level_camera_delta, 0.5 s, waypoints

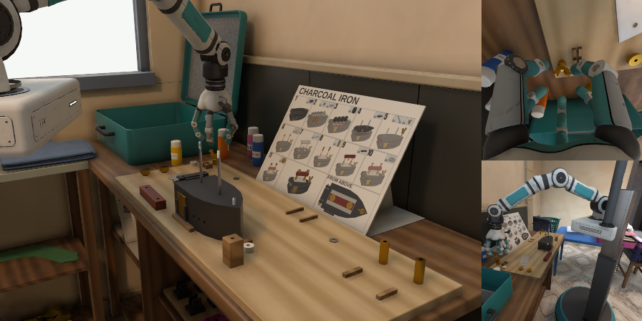R -81 322 1329, -3 99 10, -84 -8 53, 62, tips 0 -46 147, 34 -11 147, 20 29 147, -21 29 147, -34 -11 147. Base. Camera 428, 0 29 96, 100 1 0

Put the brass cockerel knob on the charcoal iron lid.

R500505500501500500468t500519497i481506494m489484494r511483494l519507494 B500500500
